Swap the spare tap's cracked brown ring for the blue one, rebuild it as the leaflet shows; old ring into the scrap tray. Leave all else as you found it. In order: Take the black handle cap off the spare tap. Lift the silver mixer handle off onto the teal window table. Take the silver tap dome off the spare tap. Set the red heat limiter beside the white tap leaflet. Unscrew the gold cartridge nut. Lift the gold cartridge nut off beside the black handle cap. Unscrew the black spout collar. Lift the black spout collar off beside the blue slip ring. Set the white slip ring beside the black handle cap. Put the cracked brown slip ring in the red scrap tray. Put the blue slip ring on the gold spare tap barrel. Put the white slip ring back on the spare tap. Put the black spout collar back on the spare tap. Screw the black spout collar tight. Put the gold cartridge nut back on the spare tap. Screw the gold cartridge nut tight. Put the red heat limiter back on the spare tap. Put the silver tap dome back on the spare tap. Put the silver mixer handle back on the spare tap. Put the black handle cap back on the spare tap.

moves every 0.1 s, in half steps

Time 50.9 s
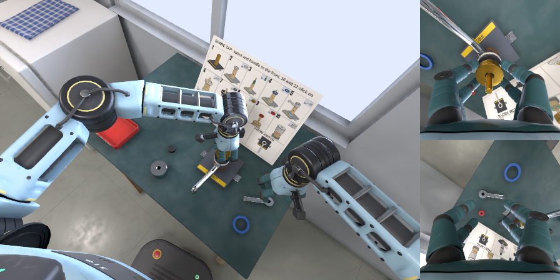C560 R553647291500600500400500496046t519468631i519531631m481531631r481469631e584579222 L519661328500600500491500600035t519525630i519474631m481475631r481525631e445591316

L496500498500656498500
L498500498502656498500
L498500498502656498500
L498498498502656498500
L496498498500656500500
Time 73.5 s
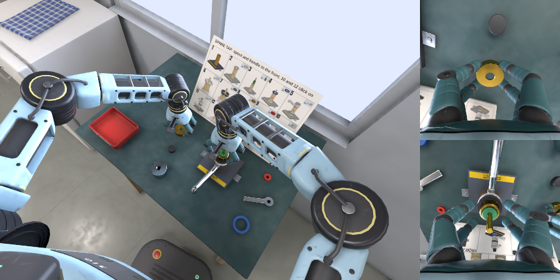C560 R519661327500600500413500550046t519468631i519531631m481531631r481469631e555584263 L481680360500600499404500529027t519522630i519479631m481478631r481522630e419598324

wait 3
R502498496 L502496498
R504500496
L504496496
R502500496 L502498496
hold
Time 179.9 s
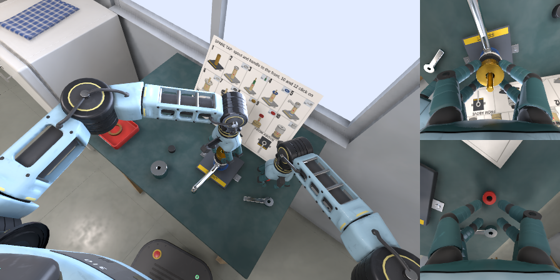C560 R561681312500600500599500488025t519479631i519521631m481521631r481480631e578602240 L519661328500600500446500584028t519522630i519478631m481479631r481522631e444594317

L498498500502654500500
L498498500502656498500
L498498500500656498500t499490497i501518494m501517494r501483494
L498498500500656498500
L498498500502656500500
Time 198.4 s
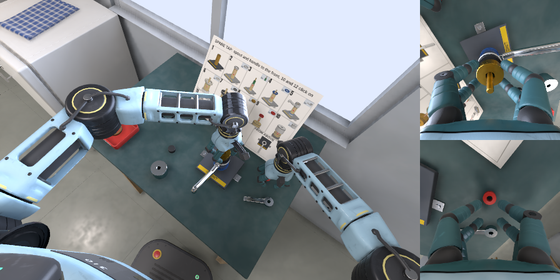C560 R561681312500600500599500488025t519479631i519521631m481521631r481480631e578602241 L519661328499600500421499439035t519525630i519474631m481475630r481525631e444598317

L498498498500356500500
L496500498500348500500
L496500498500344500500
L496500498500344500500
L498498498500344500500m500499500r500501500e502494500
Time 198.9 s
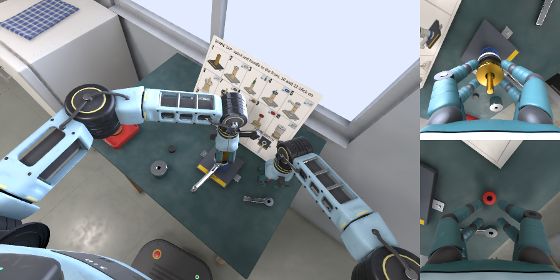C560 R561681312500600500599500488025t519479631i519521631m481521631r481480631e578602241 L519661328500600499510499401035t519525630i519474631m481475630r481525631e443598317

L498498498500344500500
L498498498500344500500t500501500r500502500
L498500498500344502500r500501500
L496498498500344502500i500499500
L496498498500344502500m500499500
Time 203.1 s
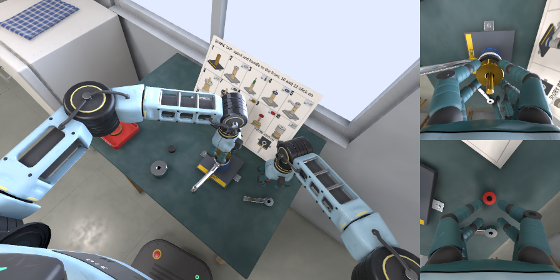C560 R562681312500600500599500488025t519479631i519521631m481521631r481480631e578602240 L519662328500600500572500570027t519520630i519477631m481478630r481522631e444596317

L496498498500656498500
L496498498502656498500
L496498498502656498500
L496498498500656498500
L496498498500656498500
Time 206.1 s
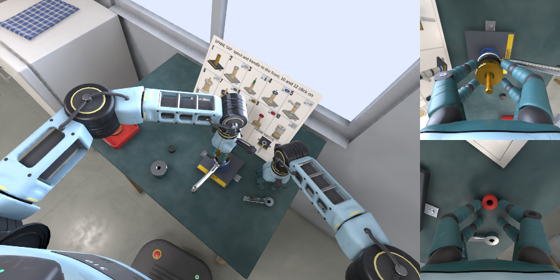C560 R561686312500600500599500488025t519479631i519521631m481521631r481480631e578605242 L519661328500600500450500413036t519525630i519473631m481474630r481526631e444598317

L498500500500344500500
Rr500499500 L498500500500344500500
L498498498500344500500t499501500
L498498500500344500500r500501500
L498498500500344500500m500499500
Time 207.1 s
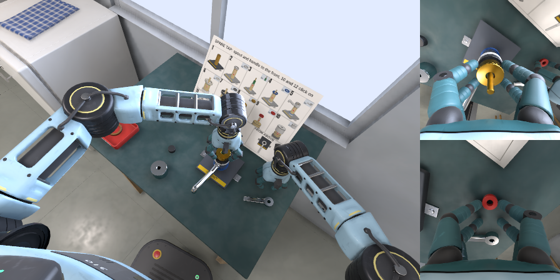C560 R561686312500600500599500488025t519479631i519521631m481521631r481479631e577605242 L519662328500600500600500499038t518527631i519473631m481473630r481527631e443597318

L498498498500344500500
L498500498500344500500
L498500498500344500500
L498500500498344500500
L498498500498344500500
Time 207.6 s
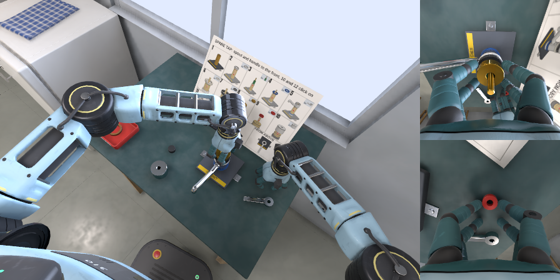C560 R561686312500600500599500488025t519479631i519521631m481521631r481479631e577605242 L519662328500600500551500586038t518527631i519473631m481473630r481527631e443596317

L498498500500344500500
Rt499499500 L498498500500344502500e506488495
L498500498500344502500
Ri500501501r500501500 L498500498500344500500
L498500498500348500500
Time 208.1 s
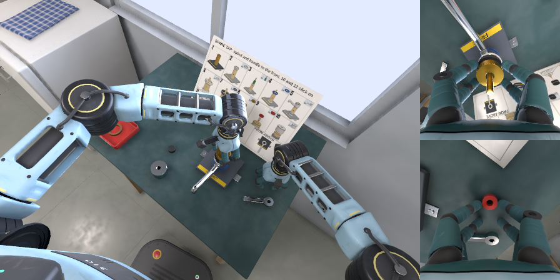C560 R561686312500600500599500488025t518479631i519521631m481521631r481479631e577605242 L519662328500600501451499587038t518527631i519473631m481473630r481527631e444594317

L498498498500370500500
Rt501500500 L498498500498398500500
L500498500500436500500
L498500500500466500500
L498500498500486500500
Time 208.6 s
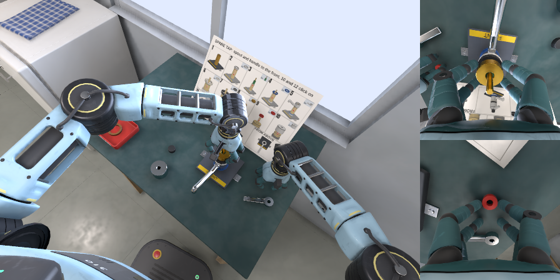C560 R561686312500600500599500488026t519479631i519521631m481521631r481480631e577605242 L519662328500600500412500548038t518527631i519473631m481473630r481527631e444593317

Rr500499500 L498500498
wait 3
Rm500501500
hold
L500500500
Ri500501500
hold
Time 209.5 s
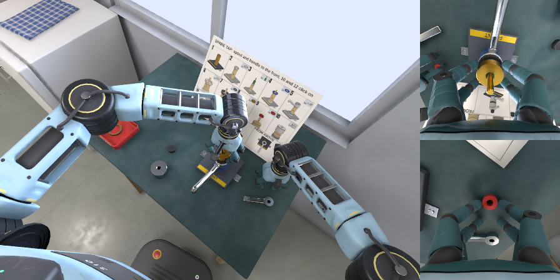C560 R561686312500600500599500488026t519479631i519521631m481521631r481479631e577605242 L519662328500600500412500547038t518527631i519473631m481473630r481527631e445594317

hold
L498500500500502500500t500496500i500505500m500505500r500496500
L498498498500510500500m500509500
L498500498500540500500m500504500r500496500
L498498498500574498500t500501500i500500501m500499500r500496500
Ri500501501r500500501 L498500500500610498500t500492498i500513496m500511496r500487496
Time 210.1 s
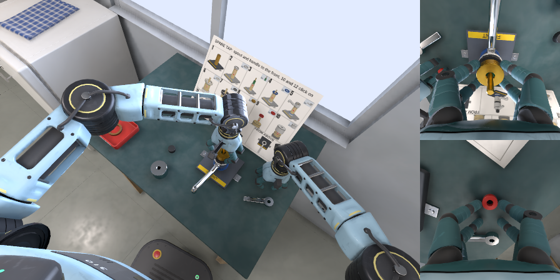C560 R561686312500600500599500488026t519479631i519521631m481521631r481479631e577605242 L519662328500600500420500561033t519524631i519476631m481477631r481524631e445594317

Rt499500501 L498500500500634498500t500483494i500526489m500526490r500474490
L498500498500648500500t500476490i500535482m500536482r500466483
Rm500499500 L498498498500654500500r500468484
L498498498502656500500m500533483
R500504498 L498498500502656498500t499479492
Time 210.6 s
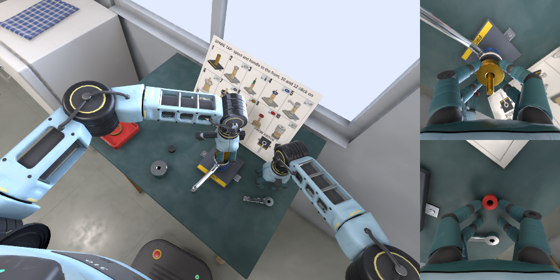C560 R561686312500600500599500488026t518479632i519521631m481521631r481480631e578605242 L519662328500600500503500600026t520521629i519479630m481480630r481521630e444596317

L498498500500656498500
Rt500500499r500499500 L498498500500656500500
L498498500500656500500
L498498500502656498500
L498498500502656498500
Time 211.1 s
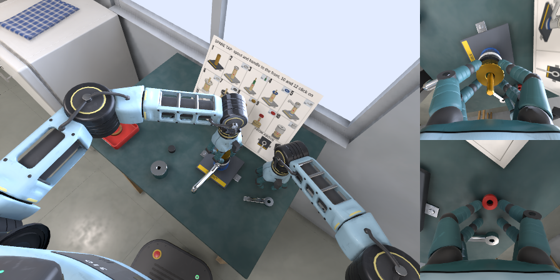C560 R561686312500600500599500488025t518479631i519521631m481520631r481479631e578605242 L519662328500600500588500548025t520520629i519479630m481480630r481521630e444597317

Ri500501500 L498498500500652498500
L498498500500636500500
Rr500499500 L500498500500618500500
L500498500500596498500
Rm500501500 L500498500500582498500
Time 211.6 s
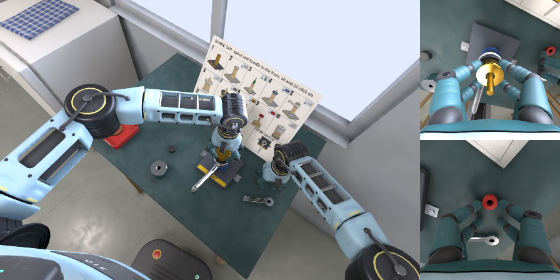C560 R561686312500600500599500488025t518479631i519521631m481520631r481479631e577605242 L519662328499600500593500462025t520520629i519479630m481480630r481521630e444598317

L500498500500572498500
L500498500500568498500
L500498500500566498500
L500498500500564498500
L500498500500564498500
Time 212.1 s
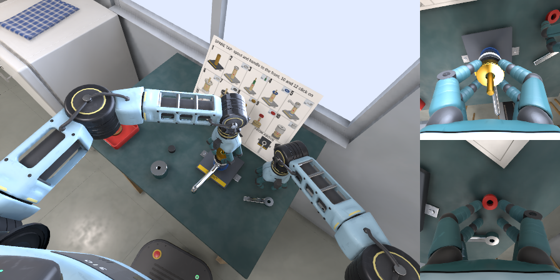C560 R561686312500600500599500488025t518479631i519521631m481521631r481479631e577605242 L519662328500600500565500424025t520520629i519479630m481480630r481521630e444598317

L500498500500564500500t498480492i501533483m501533483r501468484
Rm500501501 L500498500500564500500
L500498498500566500500
L500498498500566498500
Ri500500501 L500498498500566498500i501533483m501533482r501468483
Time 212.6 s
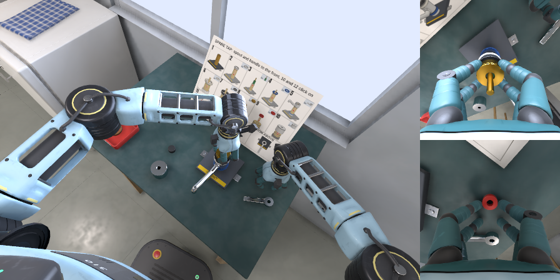C560 R561686312500600500599500488025t518479631i519521631m481520631r481479631e577605242 L519662328499600500528500404025t520521629i519479630m481480630r481521630e444599317

L500498498500566498500i501533483m501533482r501468483
L500498498500564498500i501533483m501533482r501468483
L500498498500554500500i501533483m501533483r501468483
R500500498 L498500498500486500500i501533483m501533483r501468483
Rr500501500 L498500498t498481492i502533483m502533483r502467483
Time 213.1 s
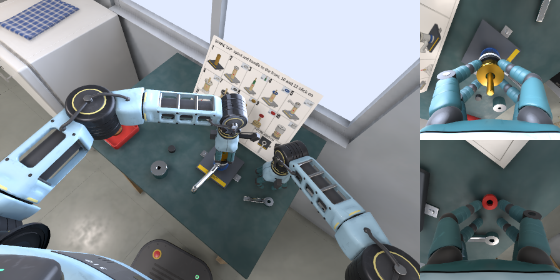C560 R561686312500600500599500488025t518479631i519521631m481520631r481479631e577605242 L519662328500600500495500400024t520520629i519480630m481480630r481522630e444599317

Rr500501500 Li502532483m502533482r502467483
Li502531483m502533482r502467483
R498500498i500501500m500502500 Li502531484m502533482r502467483
Rt500504501i500495500m500495500r500505500 Lt499488496i501520492m501521491r501479492
R498500498500498500500 Lt500498499i500503499m500504499r500496499
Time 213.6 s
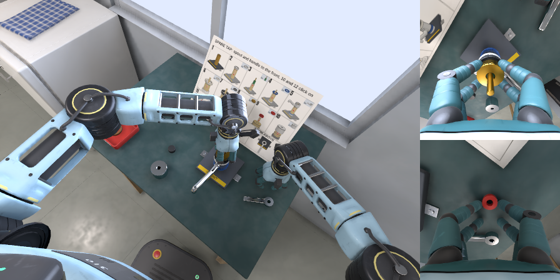C560 R561686312500600500599500488024t518480631i519520631m481520631r481481631e578605242 L519662328500600500508500400024t520521629i519480630m481479630r481521630e444599317

Rt500504500i500494500m500494500r500505500 Lt500502500i500498500m500498500r500502500
R498502498500500500500t500502499i500495498m500497499r500502499 Lt500504500i500497500m500497500r500504500
Rt500505497i500490496m500494497r500506497 L498492498t500508500i500492500m500492500r500508500
Rt500508497i500486495m500490496r500510496 L498474498500500500500t499512501i500488500m500489500r500511500
R498496498i500486495m500490496r500510496 L498448500t499509501i500489500m500490500
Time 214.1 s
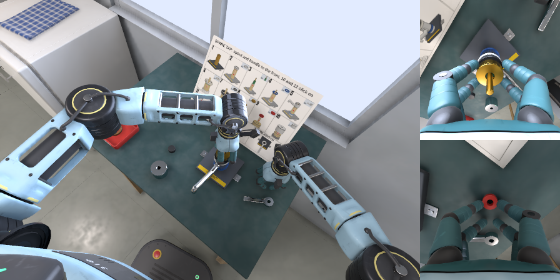C560 R561686312500600500599500488020t518482631i519518631m481511629r481489629e578605242 L519661328500600500509500400042t520529630i519472630m481471631r481529630e444598317

R498486498t500509497i500486495 L496422500i500494500m500495500r500505500
R498472498t500507498i500487496m500498499r500502500 L490406499500488500500i500498501r500502501
R498454498t500505499i500492498m500503501r500497502 L473402495500458500500
R498438498t500504499i500493498m500504502r500496502 L455414491500424500500
R496420498 L436440489500394500500
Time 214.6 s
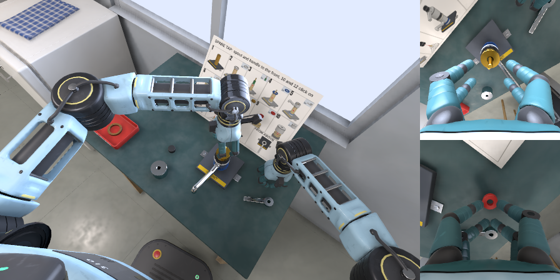C560 R561681312500600500599500488020t518482631i519518631m481509628r481491629e578602240 L517645328500600500525500403052t519534631i519466631m481466631r481534631e440591319

R494408501i500492498m500502501 L425468490498374500500
R492400501500502500500t500506498i500491497m500499499r500501499 L418488489498364500500
R486400501498504500500i500489497m500498499r500503499 L418496489498360502500
R478400504498508500500t501507498i500488496m500496498r500504498 L418498487498358502500
R469404507498510500500t501508497i500486495m500496498r500504498 L418500487498358502500e427484510
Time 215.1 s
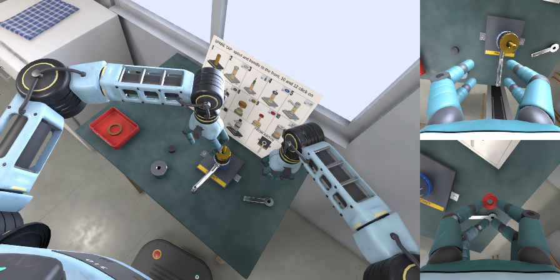C560 R560662312500600500599500486020t518482631i519518631m481509628r481492628e579595239 L502641326501600500590500457052t519534631i519466631m481466631r481534631e425587323

R455408511500514500500t500509497i500486495m500496498r500504498 L418500487498358502500
R441418514500518500500 L418502487498358502500
R429428516500524500500t500507498i500488496m500499500r500501500 L418504487498358502500
R420442519500528500500t500504499i500492497m500503501r500497501 L418508487498360502500
R412456522498530500500i500493498m500504502r500496502e461472548 L418514489498360502500
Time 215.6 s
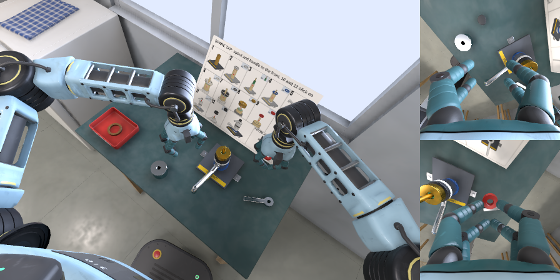C560 R549647315500600500596500474020t519482631i519518631m481508628r481493628e576589243 L487641323501600500588499548052t519534631i519466631m481466631r481534631e410585323

R406468524500532500500t500504499 L418524489498358502500
R402478525500532500500t500505499i500492498m500501501r500499501 L418534487498358502500
R400488525500534500500t500506498i500490497m500498499r500501499 L420552486500360502500e428514490
R400492525500534500500t500507498i500489497m500497499r500503499 L424574486500366502500e436520489
R404498522500534500500t500508497i500487495m500496498r500504498 L432598487500380500500e447530490
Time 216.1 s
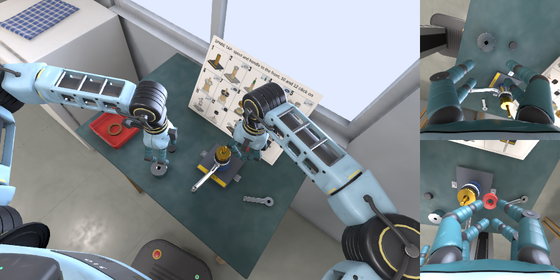C560 R530643320500600500588499453020t518482631i519518631m481509628r481491628e567585253 L472649321500600501513499599052t519534631i519466631m481466631r481534631e396586322

R412502522500530500500t500509497i500486495m500496498r500505498 L449616489498406500500
R425510518502526500500m500496498 L465620492498438500500
R447520512502518502500t500506498i500490496m500501500r500499500 L481608494498466500500
R468524505t500504499i501493498m500504502r500495502 L491584495
R486520500 L498552496
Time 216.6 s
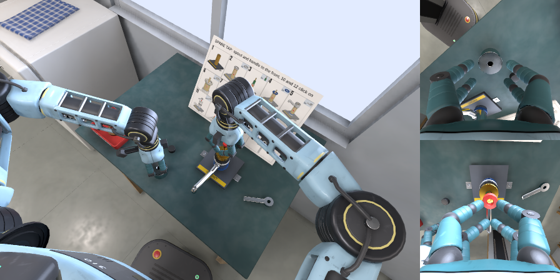C560 R517645324500600500580500440019t518483631i519518631m481508628r481492628e559586260 L465670321500600499470501595052t519534631i519466631m481466631r481534631e391594321

R496512498500502500500r500497501 L500526496
R500506496i501493498 L500508498502500500500
R500502498500500500500
hold
hold
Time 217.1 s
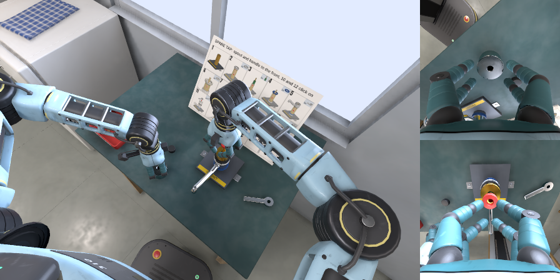C560 R516647324500600500579500439020t518482631i519518631m481511629r481489629e559587261 L464674320500600500469500595052t519534631i519466631m481466631r481534631e392596321

hold
hold
hold
R504500496 L502498496
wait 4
R497500492
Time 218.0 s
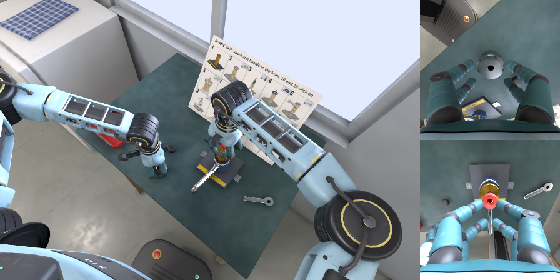C560 R517647324500600500579500439020t518482631i519518631m481511629r481489629e559587260 L465673320500600500469500595052t519534631i519466631m481466631r481534631e392596321

R497502490
R497504490
hold
R500502496
Ri501493498 L502500498
Ri501493498
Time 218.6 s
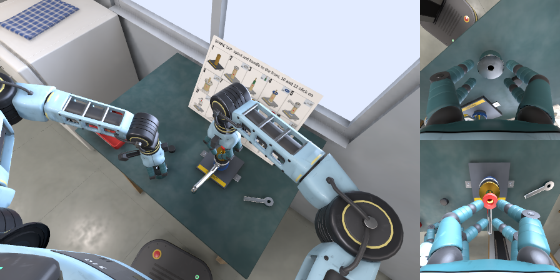C560 R516648323500600500579500439020t518482631i519518631m481511629r481489629e560587260 L465674320500600500469500595052t519534631i519466631m481466631r481534631e392596321

Ri501493498
Ri501493498
Ri501493498
Ri501493498
R500502498i502493498 L500504498
R500508498i502493498 L500508500
R500512498i502493498 L500512500
R500514498i502493498 L500514500
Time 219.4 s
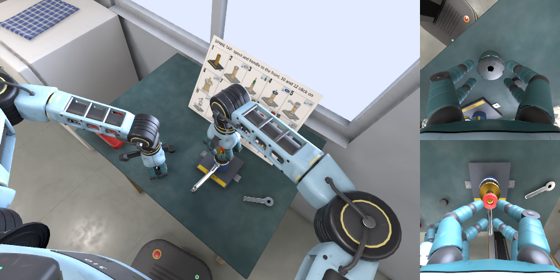C560 R516649323500600500579500439020t518482631i519518631m481511629r481489629e560587260 L465675320500600500469500595052t519534631i519466631m481466631r481534631e392596322

R500514498t500504499i502493498 L502514498
R500514498i502493498 L502514498
R500514498i502493498 L500514498
R500514498i502493498 L500514498
R500514498i502493498 L500514498
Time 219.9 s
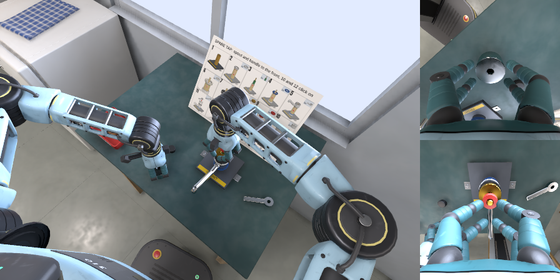C560 R516652323500600500579500439020t518482631i519518631m481511629r481489629e559589261 L465678320500600500469500595052t519534631i519466631m481466631r481534631e393598322

R500514496i502493498 L500514498
R500514496i502493498 L500514498
R500514496i502493498 L500514498
R500514498i502493498 L500514498
R502514498i502493498 L500514498
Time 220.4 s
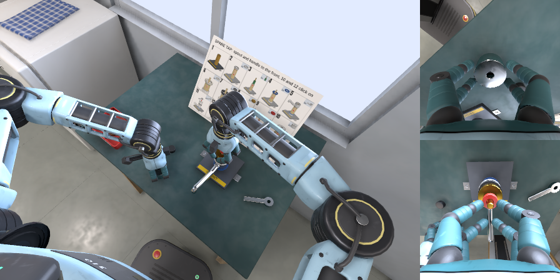C560 R516655323500600500579500439020t518482631i519518631m481511629r481489629e559590261 L465681321500600500469500595052t519534631i519466631m481466631r481534631e393599322

R502514498i502493498 L500516498
R502514498i502493498 L500514496
R500510496i502493498 L502510496
R500506496i502493498
Ri502493498
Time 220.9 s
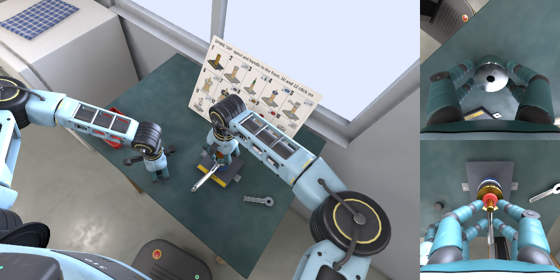C560 R516657323500600500579500439020t518482631i519518631m481511629r481489629e559591261 L465683320500600500469500595052t519534631i519466631m481466631r481534631e394600322

Ri502493498 L500500498
Ri502493498
Ri502493498
Rt500503499i502495498 Lt500494501i500506500m500506501r500494500
Rt500501500i501498500 L500498498500498500500t500499500i500502499m500502500r500498499
Rt500499500i500501500m500501500r500499500 Lt500494499i500509498m500509499r500491498
Rt500497500i500503500m500504500r500496500 Lt500495500i500505500m500505500r500495500
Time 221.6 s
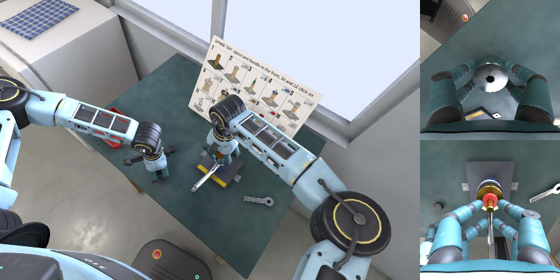C560 R516657323500600500579500439023t518481631i519520632m481511629r481489629e559591261 L465683320500600500469500595043t519530630i519471630m481471631r481530630e394600322

R500494498t500495500i500505500m500506500r500494500 L500498498500500500500i500501500
R500464498t500492500i500508500m500512501r500489501 Lt500498500i500505500m500504500r500496500
R504432496500502500500t500495500i500505500m500511502r500489502 L500496498t500493498i500514497m500513497r500488497
R517410486500512500500 L500480496t500488497i500521494m500520494r500481494
R535410472500528500500m500505501r500495501 L500456496i500521494r500480494
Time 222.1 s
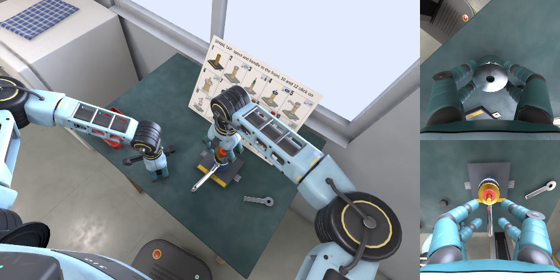C560 R517648323500600500577500437036t518474631i519526632m481524631r481476631e560588260 L465682320500600500469500595040t519528631i519472631m481473631r481527631e394600322

R559434453500546500500 L502416498i500520494r500481495e487460495
R580460439500562500500e561476435 L504384500t499488497r500482495e487448495
R593484430500570500500r500499500e568484424 L514360499e495440494
R599498427498576500500 L526350499e510440497
R599512425498576500500 L551356503e539442504
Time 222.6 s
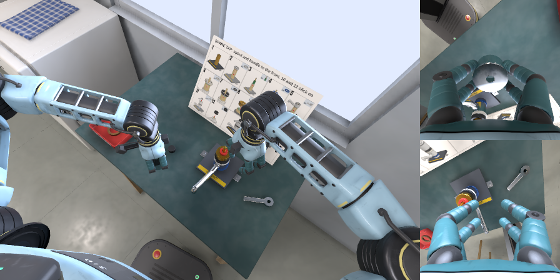C560 R532641311500600501545501411036t518474631i519526632m481525631r481475631e572583248 L467659321501600500469500595040t519528631i519472631m481474631r481527631e391591321

R599524427498576500500 L575366508e567446509
R593540430498572500500 L604390511e602450511
R588556434498568500500 L628416512e626464511
R574576442498558500500 L644446515500502500500e645478505
R561590453498548500500 L653470516
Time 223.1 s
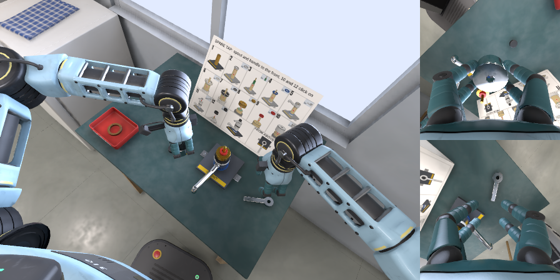C560 R550651299500600500501500400036t518474631i519526632m481525631r481474631e582586231 L489641324499600500469500595040t519528631i519472631m481474631r481527631e410582323

R545604465498536500500 L657486515
R529610475500526500500 L655498516
R516612482 L640524513
R507606489500508498500 L616552512
R501590494 L575570508
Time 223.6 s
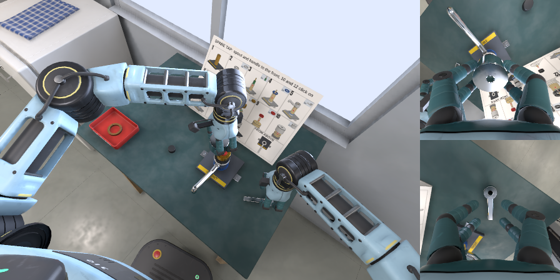C560 R555672295500600500487499401036t518474631i519526632m481525631r481474631e584595228 L516644327499600499470500595040t519528631i519472631m481474631r481527631e439585318

R498570496 L539572504
R496544498 L512554503
R496524498 L500532500
hold
L498506498
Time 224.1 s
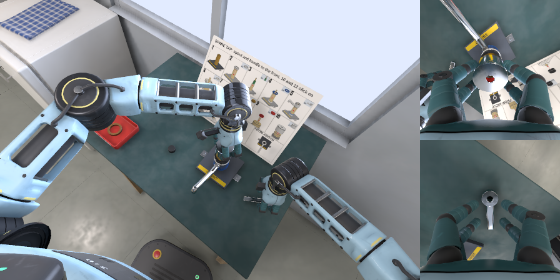C560 R555680295500600499487499401036t518474631i519526632m481525631r481474631e584598229 L519653328500600500470500595040t519528631i519472631m481474631r481527631e444590317

hold
hold
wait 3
L496498498
R494498501 L494498501
hold
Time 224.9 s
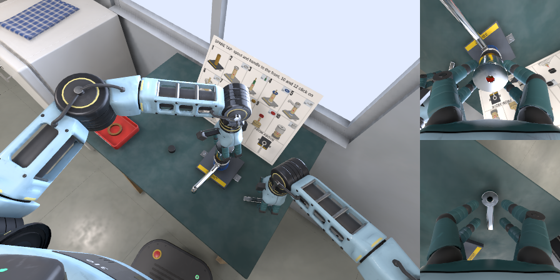C560 R555680295500600500487500401036t518474631i519526632m481525631r481474631e584599229 L519653328500600500469500595040t519528631i519472631m481474631r481527631e444590317

L494498501
hold
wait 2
L498504498
L498512498
L498520498
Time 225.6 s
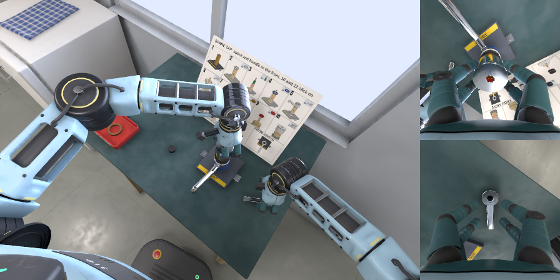C560 R555680295500600500487500401036t518474631i519526632m481525631r481474631e584599230 L519653328500600500469500595040t519528631i519472631m481474631r481527631e444590317

L498528498
L498532498
L498534498
L498526500
hold
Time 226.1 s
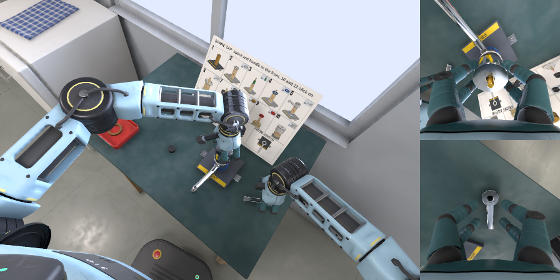C560 R555680295500600500487500401036t518474631i519526632m481525631r481474631e584599230 L519659328500600500469500595040t519528631i519472631m481474631r481527631e444593317

L496506498
L496500498
hold
hold
R500502498 L498502498t500485496i500524492m500522493r500477493
R500506498 L498508498t500477492i500536484m500534485r500465485
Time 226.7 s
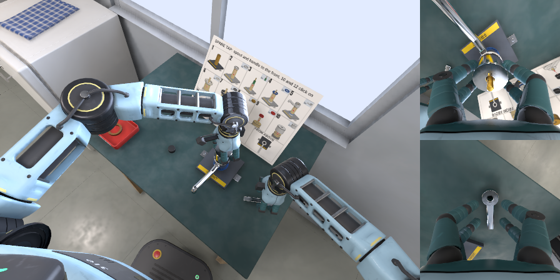C560 R555680295500600500487500401036t518474631i519526632m481525631r481474631e584599230 L519660328500600500470500595040t519528631i519472631m481474631r481527631e444594317

R500512498500502500500 L498514498t500474490i500540481m500538482r500462482
R500516498e497498510 L496518498
R500518500e497500506 L496522498i500540480
R500518500 L496524498i500539481
R500516502
